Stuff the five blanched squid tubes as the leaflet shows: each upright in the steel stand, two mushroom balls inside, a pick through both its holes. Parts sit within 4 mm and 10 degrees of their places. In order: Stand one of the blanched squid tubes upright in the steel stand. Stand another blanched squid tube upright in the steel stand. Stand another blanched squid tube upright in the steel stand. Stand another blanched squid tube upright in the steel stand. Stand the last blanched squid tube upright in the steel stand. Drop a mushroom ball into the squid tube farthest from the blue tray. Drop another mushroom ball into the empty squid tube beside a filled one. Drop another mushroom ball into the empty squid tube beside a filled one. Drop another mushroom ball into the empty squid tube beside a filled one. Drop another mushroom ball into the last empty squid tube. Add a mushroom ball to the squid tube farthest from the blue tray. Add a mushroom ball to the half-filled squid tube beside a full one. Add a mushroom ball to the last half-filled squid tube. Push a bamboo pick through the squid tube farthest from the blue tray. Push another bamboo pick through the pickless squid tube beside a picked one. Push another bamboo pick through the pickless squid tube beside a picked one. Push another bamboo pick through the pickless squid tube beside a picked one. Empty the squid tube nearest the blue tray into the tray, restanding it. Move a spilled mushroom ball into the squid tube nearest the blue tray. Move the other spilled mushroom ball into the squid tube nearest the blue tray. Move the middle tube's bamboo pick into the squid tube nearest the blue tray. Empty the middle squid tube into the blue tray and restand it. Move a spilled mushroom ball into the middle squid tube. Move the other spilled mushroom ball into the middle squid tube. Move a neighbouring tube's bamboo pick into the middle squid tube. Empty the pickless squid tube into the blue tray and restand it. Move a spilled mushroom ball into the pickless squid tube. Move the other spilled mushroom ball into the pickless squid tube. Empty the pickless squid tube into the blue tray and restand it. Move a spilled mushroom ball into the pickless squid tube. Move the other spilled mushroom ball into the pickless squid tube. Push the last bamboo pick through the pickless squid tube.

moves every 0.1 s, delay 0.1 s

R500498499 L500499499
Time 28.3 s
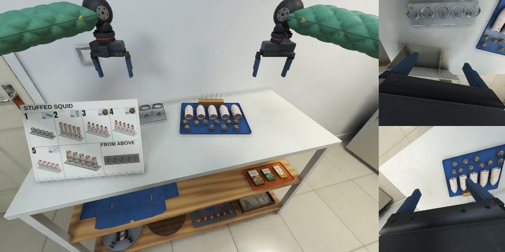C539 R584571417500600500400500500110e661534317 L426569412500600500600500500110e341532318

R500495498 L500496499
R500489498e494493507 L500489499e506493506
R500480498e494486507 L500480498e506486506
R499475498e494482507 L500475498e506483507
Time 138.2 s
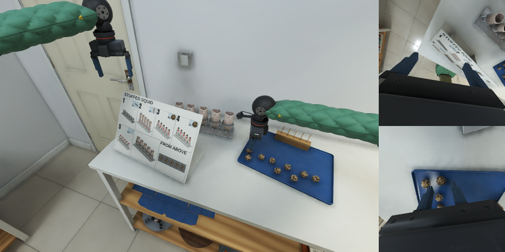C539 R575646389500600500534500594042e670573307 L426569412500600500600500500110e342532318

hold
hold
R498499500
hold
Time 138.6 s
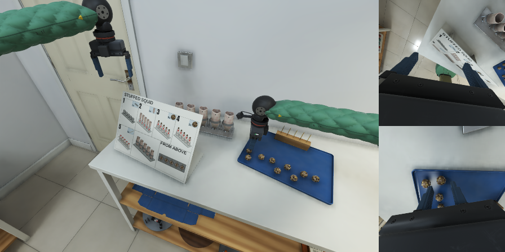C539 R575646389500600500534500594042e670573307 L426569412500600500600500500110e341532319

hold
hold
R500509498500500500497
R499519497500500500496
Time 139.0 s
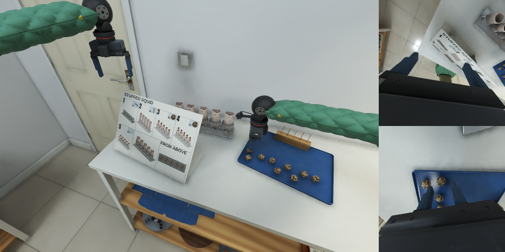C539 R575646389500600500534500594042e670573307 L426569412500600500600500500110e342532319

R499523497
R500519499500500500497
R500512499
R500504499
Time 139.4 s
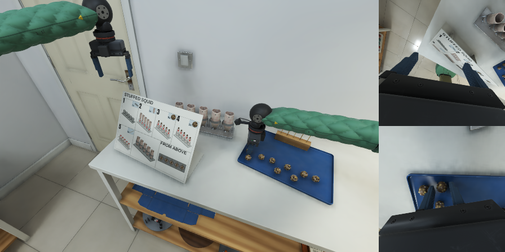C539 R574655389500600499534500594035e669577308 L426569412500600500600500500110e342532319

hold
hold
R500498499501500500497
R500499499500500500496
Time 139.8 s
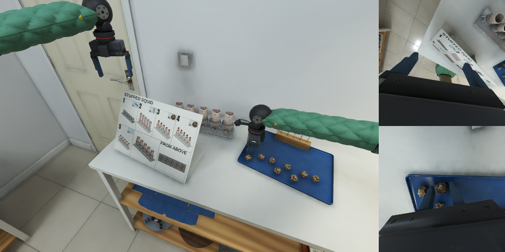C539 R574656389500600500534500594032e669577308 L426569412500600500600500500110e342532319

R500499499500500500500
R500499499500500500497
hold
R500498499500500500497
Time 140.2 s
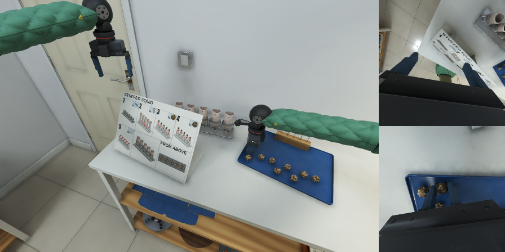C539 R574656389500600500534500594028e669577307 L426569412500600500600500500110e342532319

hold
hold
R499499499
R499501499
R500503499
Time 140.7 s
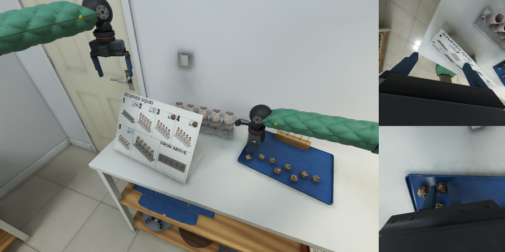C539 R574656389500600500534500594027e669577308 L426569412500600500600500500110e342532319

hold
R500502498500500500496
R500502499500500500509
hold
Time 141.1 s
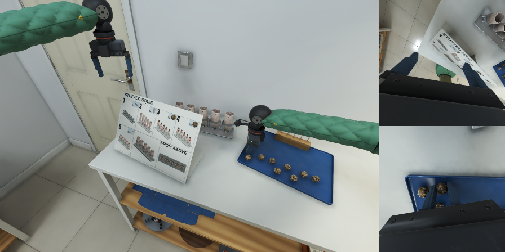C539 R574656389500600500534500594027e669578308 L426569412500600500600500500110e342532319

hold
hold
hold
R500488498
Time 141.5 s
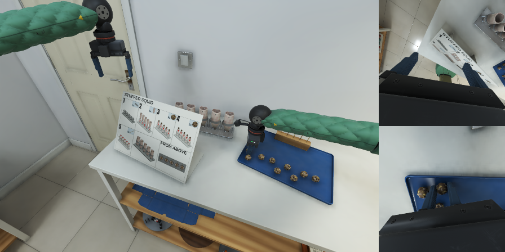C539 R574657389500600500534500594027e669578308 L426569412500600500600500500110e342532319

R499475499e498490505
R495462504
R488457509
R477461517
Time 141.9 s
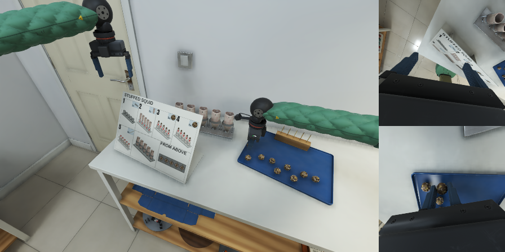C539 R573646390500600500534500594027e669574308 L426569412500600500600500500110e341532319

R467467525
R461473529
R461474531
R461475530e461493539
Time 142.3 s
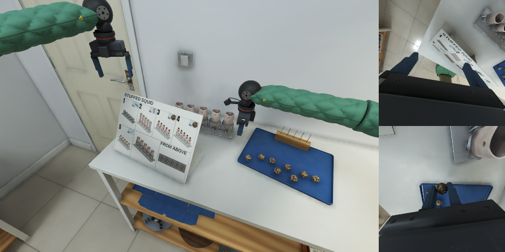C539 R559633401500600499534501594027e660571320 L426569412500600500600500500110e342532319

R460476530e459492538
R461478530
R461480531
R461483531
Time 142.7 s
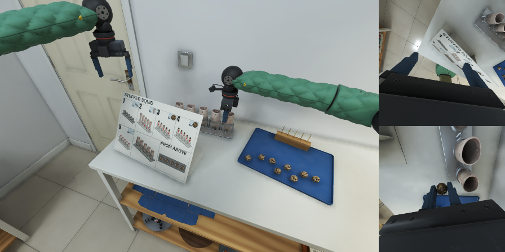C539 R545625413500600499534501594027e645567334 L426569412500600500600500500110e342532318

R459484532
R459486532
R459488532
R459490533
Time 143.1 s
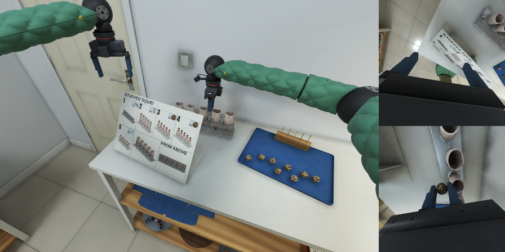C539 R528619426500600499534501594027e626564346 L426569412500600500600500500110e342532318

R459492533
R459494533
R462498530
R476510519
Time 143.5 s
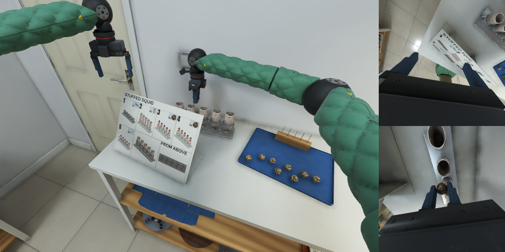C539 R508616442500600499534501594027e605563356 L426569412500600500600500500110e342532318

R491521507
R502522500
R503513499
R501507499
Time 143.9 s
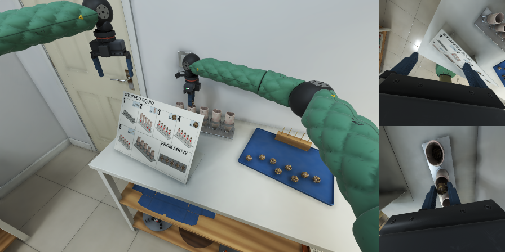C539 R504623446500600500534500594027e597566358 L427569411500600500600500500110e343531318

R500505498
R500503498
R501502499
hold
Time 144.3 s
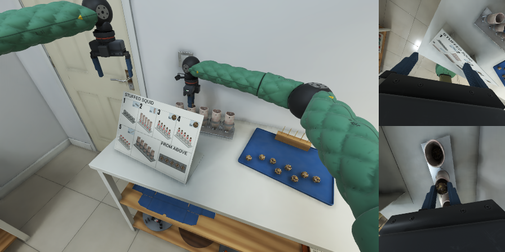C539 R503626446500600500534500594027e596567358 L426569412500600500600500500110e342532318

hold
hold
R501499498
hold
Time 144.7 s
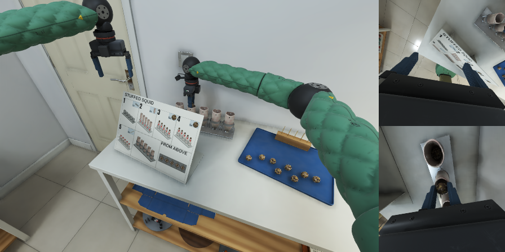C539 R503626446500600500534500594027e596567358 L427569412500600500600500500110e342532318

hold
hold
R501498499
R502498499
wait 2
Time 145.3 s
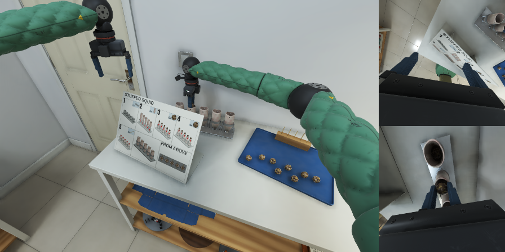C539 R503626446500600500534500594027e596567358 L427569412500600500600500500110e342532318

hold
R501498499500500500510
R501498499500500500509
hold
hold
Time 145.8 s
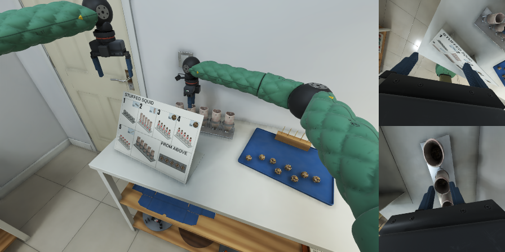C539 R504626446500600500534500594036e596567358 L426569412500600500600500500110e342532318

R501491498
R501479498
R509474490
R524481476
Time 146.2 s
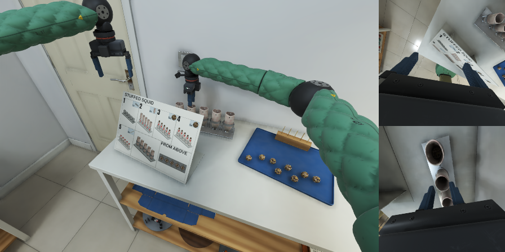C539 R504621446500600500534500594036e596565358 L427569412500600500600500500110e342532318

R537490465500500500503
R542495460
R541499459
R540501458
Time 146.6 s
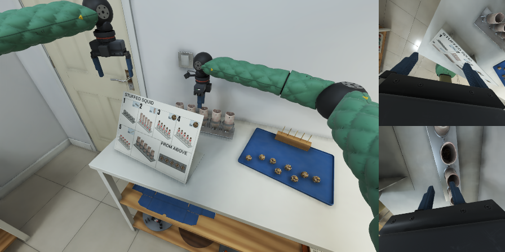C539 R518618432501600500534500594039e614564352 L427569412500600500600500500110e342532318

R538504459e541503478
R539506459e539504477
R541508459
R540510460499500500503
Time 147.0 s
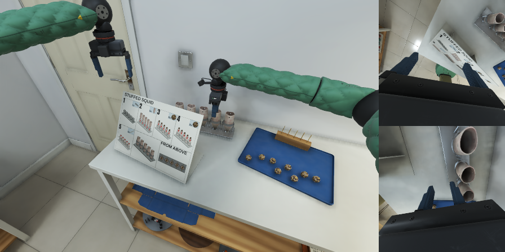C539 R532619417501600500534499594039e635564342 L426569412500600500600500500110e342532318

R540513460
R540515460
R538516461
R538518461
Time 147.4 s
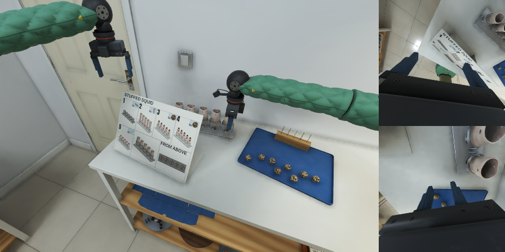C539 R550626399501600500534500594042e652567328 L426569412500600500600500500110e342532318

R538520461500500500500
R537521462
R531524467500500500503e523506470
R522527476e514507480
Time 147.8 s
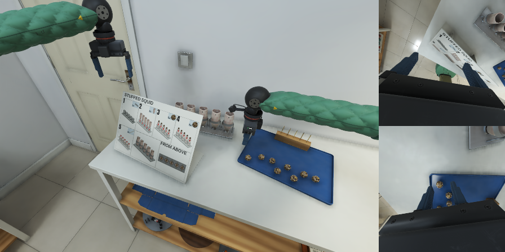C539 R566635383501600500534499594042e667570312 L426569412500600500600500500110e341532319

R513526486
R504519494
R501511498
hold
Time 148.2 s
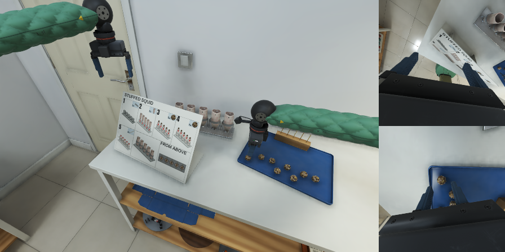C539 R570645378500600500534500594045e672573305 L426569413500600500600500500110e341532319

hold
hold
hold
hold
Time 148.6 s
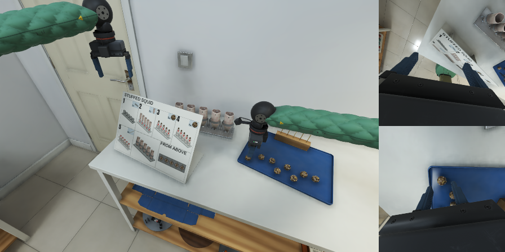C539 R570646378501600500534500594045e672573304 L426569412500600500600500500110e342532319

R499499500
R498499500
hold
hold
hold
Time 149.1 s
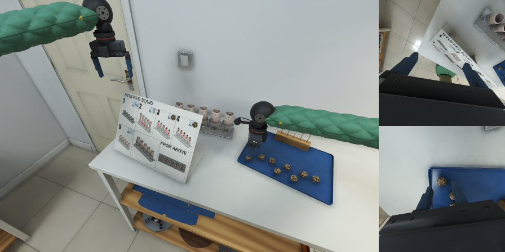C539 R570646378501600500534500594045e672573305 L426569412500600500600500500110e342532319

R501509498500500500497
R502520498
R501524498
R500521499500500500497
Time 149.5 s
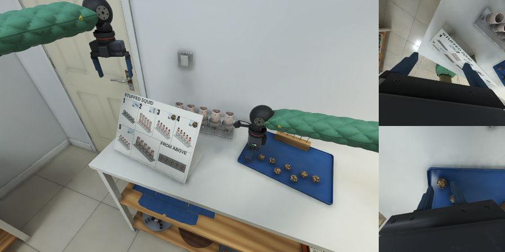C539 R570650378501600500534500594042e672575305 L426569412500600500600500500110e342532319

R500513499
R500505499500500500497
hold
R500498499500500500497
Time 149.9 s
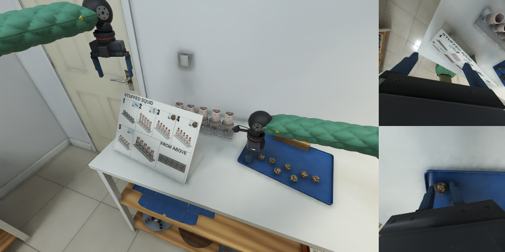C539 R570656378501600500534500594036e671578305 L426569412500600500600500500110e341532319

hold
R500499499500500500497
hold
R500499499500500500497
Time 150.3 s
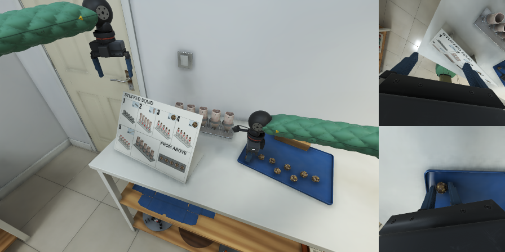C539 R570656378500600500534500594030e671578305 L426569412500600500600500500110e342532319

hold
R500498499500500500497
hold
R499499499
R499501499
R500503499
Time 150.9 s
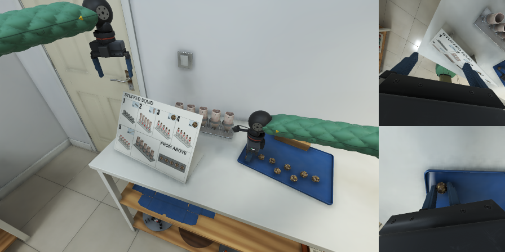C539 R571656378500600500534500594025e671578305 L426569412500600500600500500110e342532319

R500503498500500500496
R500503498500500500509
R500503498500500500497
hold
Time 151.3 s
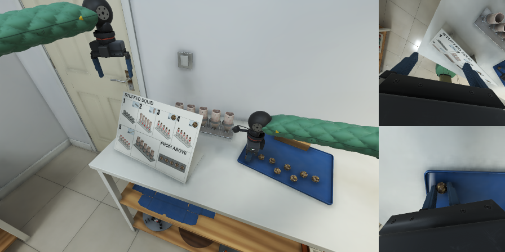C539 R570657378500600500534500594026e671578305 L426569413500600500600500500110e342532319

R500501499500500500509
R500500499500500500497
hold
R500500499500500500509
hold
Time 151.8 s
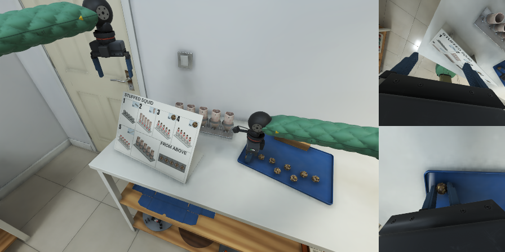C539 R570657378500600500534500594025e671578305 L426569412500600500600500500110e342532319

hold
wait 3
R500488499
R499474500e499489505
R493462507
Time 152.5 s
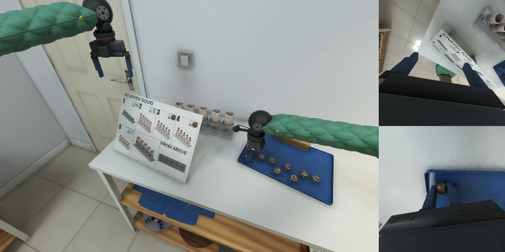C539 R570654378500600500534500594025e671578305 L426569412500600500600500500110e342532319

R486458516
R477464526
R471472534
R468478538
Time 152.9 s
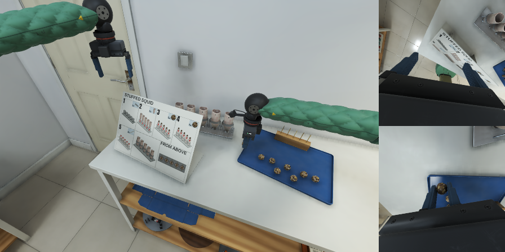C539 R563639387500600500534500594025e667572311 L426569412500600500600500500110e341532319

R468479538
R468477538e463494538
R470477536e461492537
R470478536
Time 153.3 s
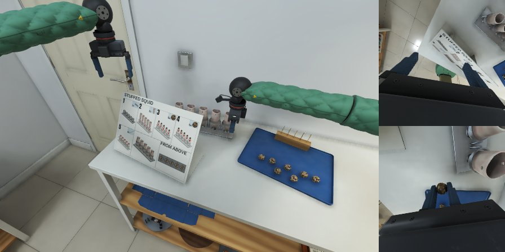C539 R550631403500600499534501594025e654570326 L426569412500600500600500500110e342532318

R469478537
R469479537
R469479537
R469478539
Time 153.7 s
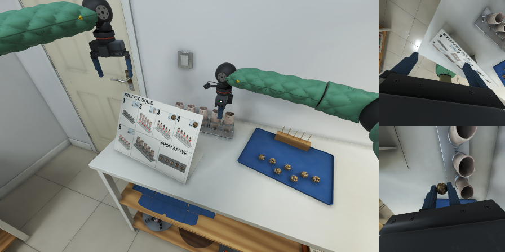C539 R537622419500600499534501594025e639566339 L426569412500600500600500500110e342532318

R470480537
R470486537
R472495534
R481510523
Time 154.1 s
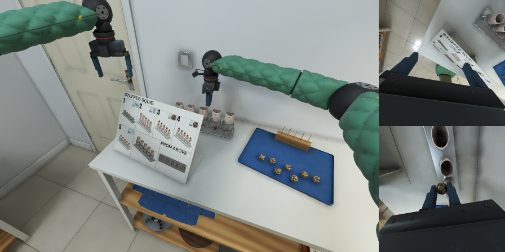C539 R524616435501600499534501594025e621563349 L426569412500600500600500500110e342532318

R491522512
R499522503
R502512500
R502507498
